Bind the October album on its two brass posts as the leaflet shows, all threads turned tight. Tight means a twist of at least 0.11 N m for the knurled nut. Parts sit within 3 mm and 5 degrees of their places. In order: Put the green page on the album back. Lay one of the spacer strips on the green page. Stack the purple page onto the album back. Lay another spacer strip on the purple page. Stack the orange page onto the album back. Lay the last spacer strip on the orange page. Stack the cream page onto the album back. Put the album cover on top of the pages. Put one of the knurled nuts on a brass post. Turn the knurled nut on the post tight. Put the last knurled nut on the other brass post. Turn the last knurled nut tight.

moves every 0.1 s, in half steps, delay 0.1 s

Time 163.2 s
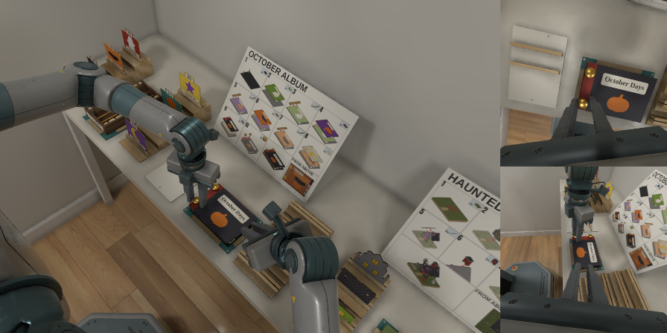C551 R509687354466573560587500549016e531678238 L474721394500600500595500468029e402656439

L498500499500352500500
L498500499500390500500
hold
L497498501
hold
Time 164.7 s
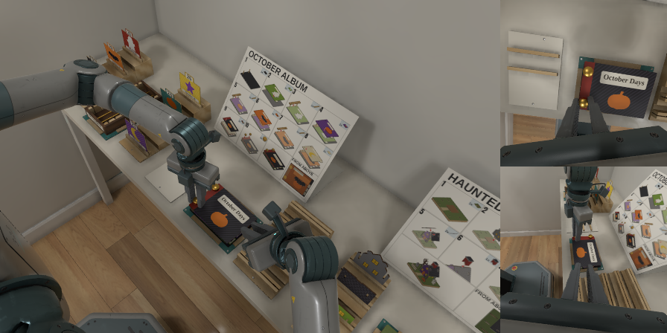C551 R509687354466573560587500549016e531678238 L474721394500600500582500443021e403655439

L499498502501654498500
L500498500501650498500
L500498500501624498500
L500498500501594498500
L500498500500570500500
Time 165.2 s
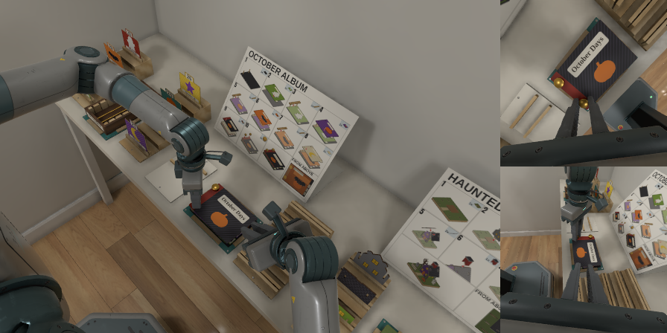C551 R509687354466573560587500549016e531678238 L474721394500600500500500400021e405647442

L500498500500558500500
L500498500500554500500
L500498500500558500500e507478504
L500498500501582498500
L500498500501612498500
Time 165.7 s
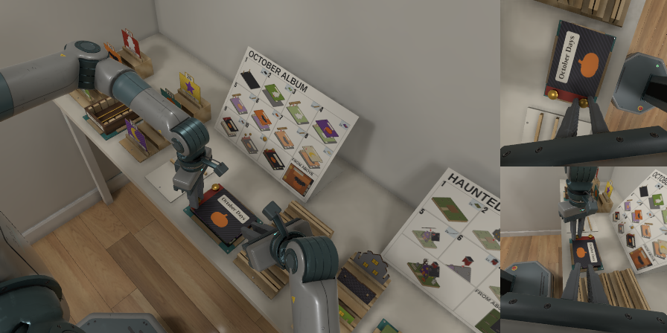C551 R509687354466573560587500549016e531678238 L474721394500600500460500409021e406644443

L500498500501636498500
L500498500500642500500
L500498500500622500500
L498498499500592500500
L498498499500570500500
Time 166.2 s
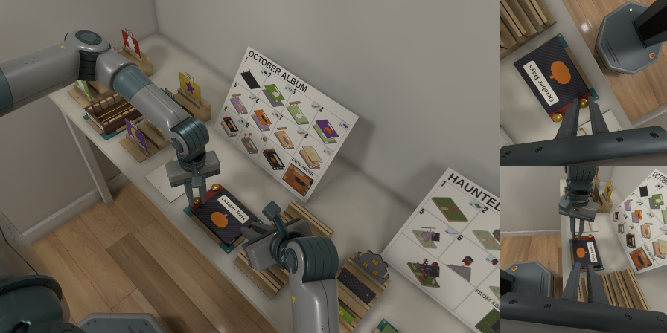C551 R509687354466573560587500549016e531678238 L474722394500600500405500469021e407637444

L498498499500558500500
L498498499500554500500
L498498499500556500500
L498498499500582500500
L498498499500610500500e512468502
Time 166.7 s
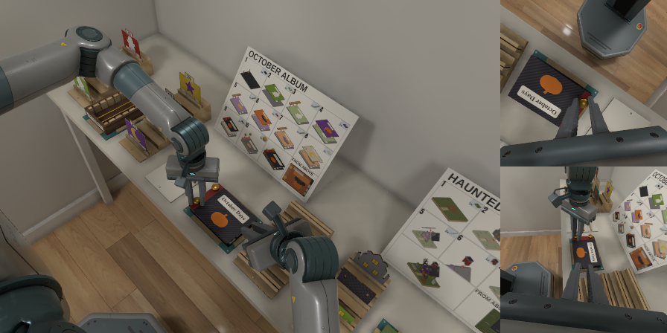C551 R509687354466573560587500549016e531678238 L474722394500600500400500505021e408635444

L498498499500636500500
L498498499500648500500
L498498499500652500500
L498498499500654500500
L498498499500654500500
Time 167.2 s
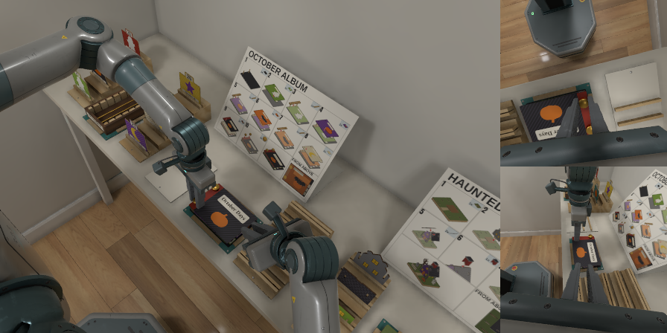C551 R509687354466573560587500549016e531678238 L474722394500600500446500584021e411629444

L498498499500648500500
L498498499500608500500
L498498499501564498500
hold
hold
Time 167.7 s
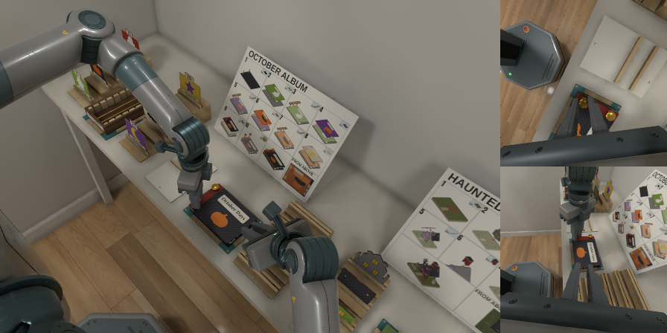C551 R509687354466573560587500549016e531678238 L474722394500600500517500598021e413624444

hold
hold
L497498501500454500510
L497498501500408500508e496512501
L496498501500370500500
